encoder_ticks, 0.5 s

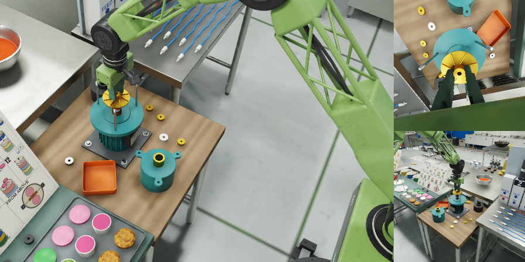R joints 0 45 93 0 42 2, 920 2 222, 0 0 -100, 3 100 0, 23. Torso joints 681. Base. Camera 417 723 1190, 19 -59 -78, -88 -45 12
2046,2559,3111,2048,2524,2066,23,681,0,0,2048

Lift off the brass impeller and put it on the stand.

2024,2552,2995,2049,2647,2121,0,681,0,0,2048
